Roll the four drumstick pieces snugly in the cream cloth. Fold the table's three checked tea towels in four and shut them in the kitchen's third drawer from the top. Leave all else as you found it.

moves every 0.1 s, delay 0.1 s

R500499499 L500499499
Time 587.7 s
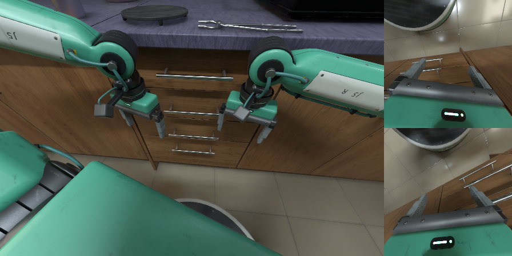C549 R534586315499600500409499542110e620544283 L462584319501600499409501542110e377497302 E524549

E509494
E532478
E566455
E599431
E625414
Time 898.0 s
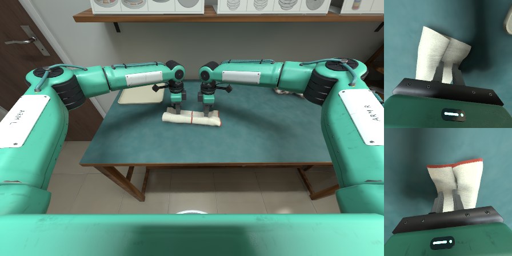C551 R516629374499599489501489401023e591552328 L481629378500599490498510599022e406557330 E500550

R501502496501500500500 L500503497
R500502496
L500503497500500500500
hold
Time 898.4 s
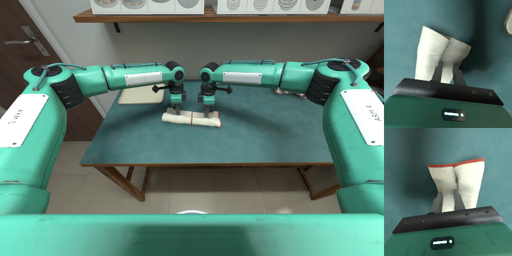C551 R516629374499599490501490401027e592552328 L481629378500600491499509600025e406556330 E500550

hold
R501500498501499499497 L500500498500500500497
R501498499502499499500 L500498499
R500496500502500500500 L499497500501500500500
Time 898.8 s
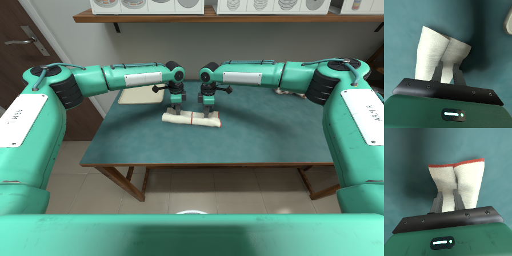C551 R516629373500600491501491400024e592552327 L481629378500600492499508600022e406556330 E500550

R500491501502500500507 L500492501501500500508
R500476499 L500476499
R500462495501500500500 L500462495501500500500
R500465484502500500500e509480494 L500464485503500500500e491480495
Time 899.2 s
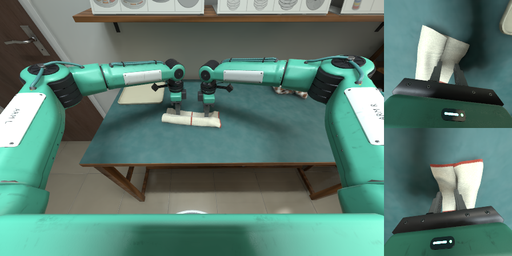C551 R516623373500600493501493400031e593547326 L481623378500600493499507600031e404552329 E500550

R500478474504500500500e513483493 L500477475504500500500e487484493
R500484470505500500500e515486492 L500484471504500500500e486488493
R500486472504500500500e513489493 L500486474504500500500e488492494
R501491482502500500500 L501491483e494496497
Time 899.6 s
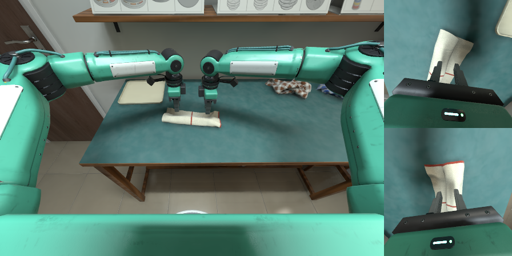C551 R516613364500600499501499400031e599540323 L481613369500600498499502600031e398545326 E500550

R500497493 Le498499499
hold
hold
R500516490500507500485 L500516490500506500485
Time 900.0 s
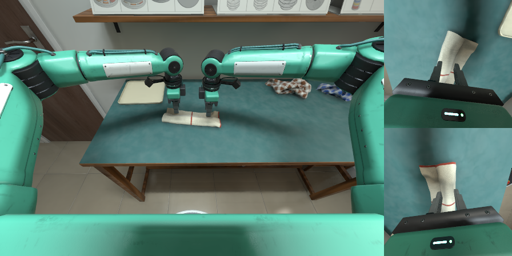C551 R516611361500600500501500400031e600539322 L481612366500600500499500600031e397545326 E500550

R500530483500512500500 L500530483500512500500
R501528486500509500500 L500528487500510500500
R500514495 L500515496
R500505498 L500505499
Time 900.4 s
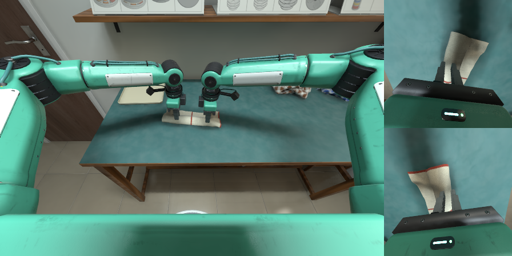C551 R516621356500600500490500401016e601544323 L481621362500600500510500599016e396550326 E500550

R500501499
hold
hold
R500500500 L500500499
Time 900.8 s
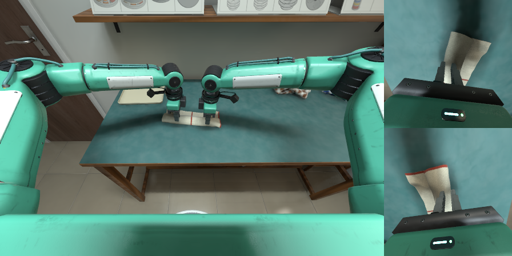C551 R516622356500600500490500401016e601544323 L481622362500600500510500599016e396551326 E500550

hold
R500500499 L500500499
hold
R500500499
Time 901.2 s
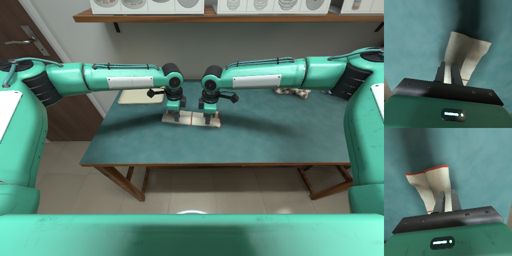C551 R516622356500600500490500401016e601545323 L481622362500600500510500599016e396551326 E500550

hold
hold
R500500499 L500500499
R500501499 L500501499
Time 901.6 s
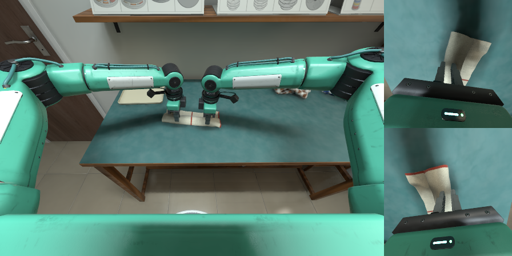C551 R516622357500600500490500401016e601545323 L481622362500600500510500599016e396551326 E500550

hold
hold
R501501503 L500500504
R501501507 L501500507
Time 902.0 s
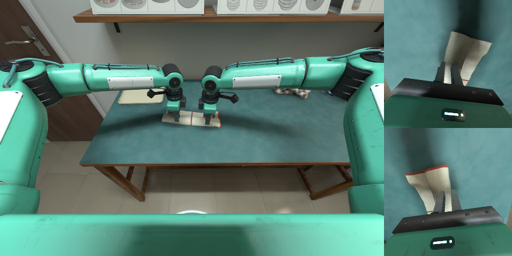C551 R516622357500600500490500401015e601545323 L481622362500600500510500599015e396551327 E500550

R501501509 L501501509e505500502
R502501509e496500502 L501501508e506499502
R502502508 L501502508
R502502508 L502500508
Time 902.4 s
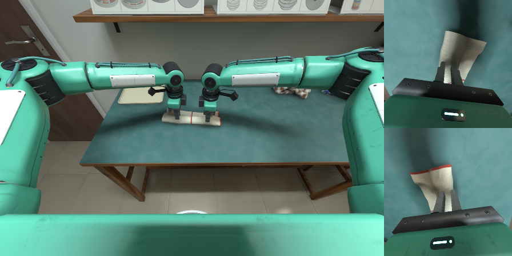C551 R517622361500600500490500400015e600544324 L482623366500600500510500599016e398551327 E500550

R501501508 L502500509
R501502508 L501501509
R501502506
hold
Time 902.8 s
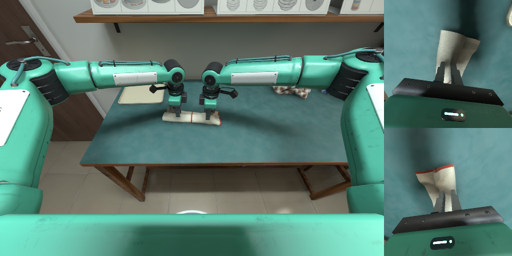C551 R517622364500600500490500400016e599545324 L482622369500600500510500599016e400551328 E500550

hold
hold
hold
hold
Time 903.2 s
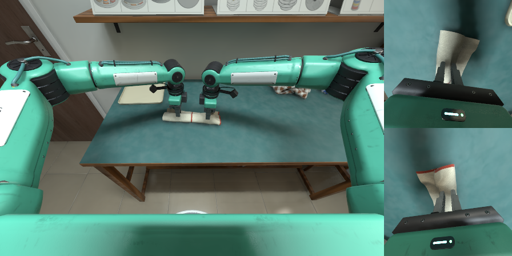C551 R517622364500600500490500400016e599545324 L482622369500600500510500599016e400551328 E500550

hold
hold
L500502500
hold
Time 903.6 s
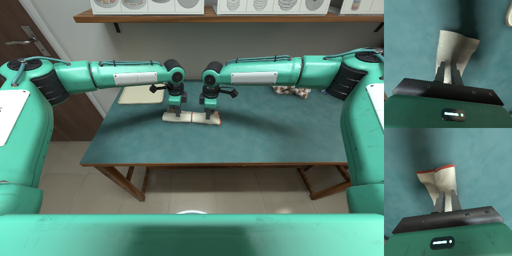C551 R517622364500600500490500400016e599545324 L482622369500600500510500599016e400551328 E500550

hold
hold
hold
hold
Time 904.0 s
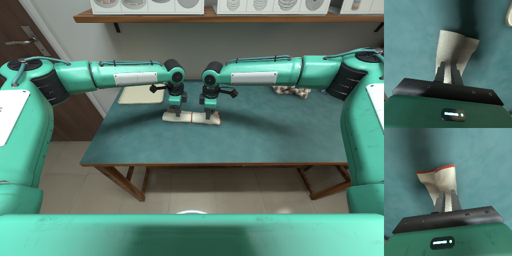C551 R517622364500600500490500400016e599545324 L482622369500600500510500599016e400551328 E500550

hold
hold
hold
hold
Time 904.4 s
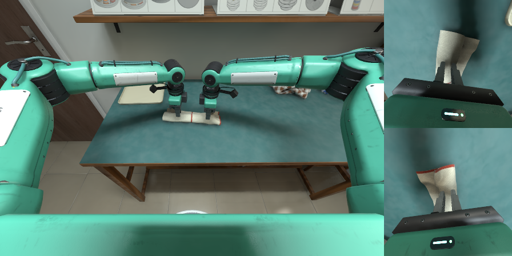C551 R517622364500600500490500400016e599545324 L482622369500600500510500599016e400551328 E500550

hold
hold
hold
hold
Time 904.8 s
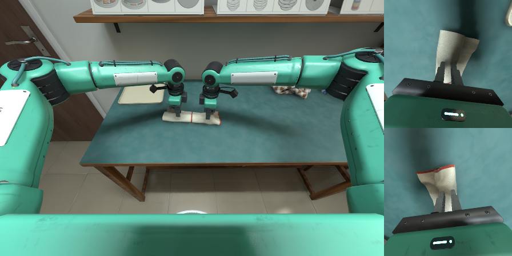C551 R517622364500600500490500400016e599545324 L482622369500600500510500599016e400551328 E500550

hold
hold
hold
hold
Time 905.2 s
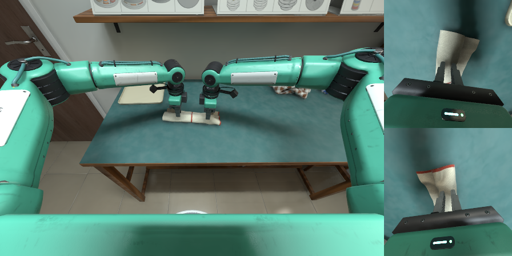C551 R517622364500600500490500400016e599545324 L482622369500600500510500599016e400551328 E500550

hold
hold
hold
hold
hold
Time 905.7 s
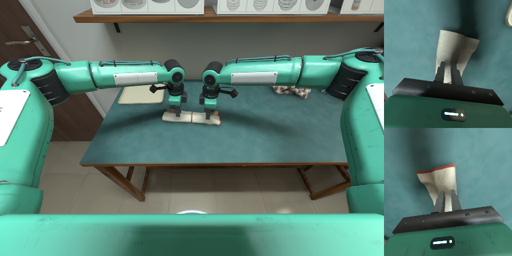C551 R517622364500600500490500400016e599545324 L482622369500600500510500599016e400551328 E500550

hold
hold
hold
hold
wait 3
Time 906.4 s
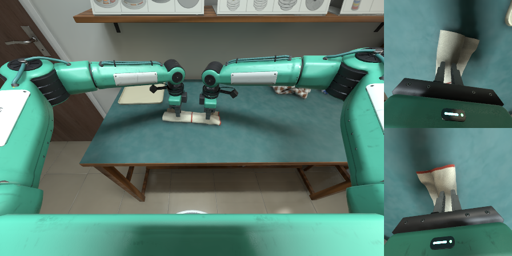C551 R517622364500600500490500400016e599545324 L482622369500600500510500599016e400551328 E500550

hold
hold
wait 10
R500502502 L500502503
R501502506 L501502506
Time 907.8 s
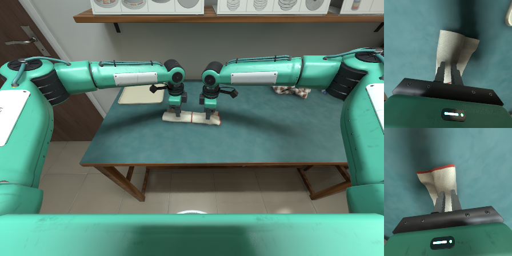C551 R517622364500600500490500400016e599545324 L482622370500600500510500599016e400551328 E500550

R501502508 L501502508
R501502508 L501502509
R501502508 L501503509
R501501508 L501503508
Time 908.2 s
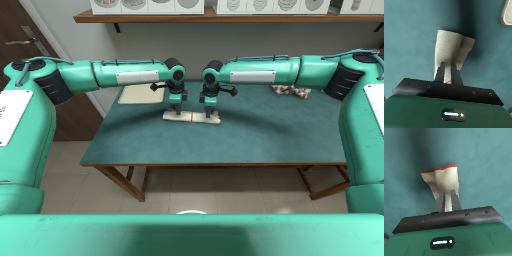C551 R518622368500600500490500401016e598546325 L483622373500600500510500599015e402552329 E500550

R501500504
hold
hold
hold
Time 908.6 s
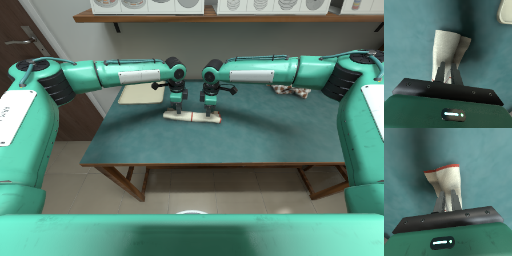C551 R518623369500600500490500401016e598546325 L483623375500600499510501599016e403552329 E500550

R501500504 L501500505
R501499509 L501500510
R502499512 L502501512
R502499511 L501500510
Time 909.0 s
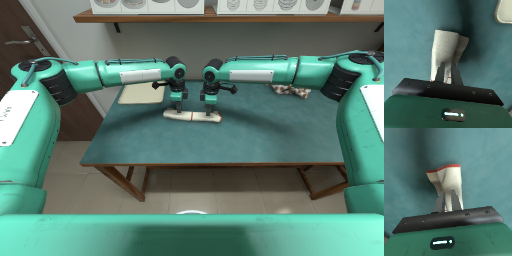C551 R519623372500600499490500401016e597547325 L483623377500600499510501599016e405553330 E500550

R501500506 L500500506
hold
hold
hold
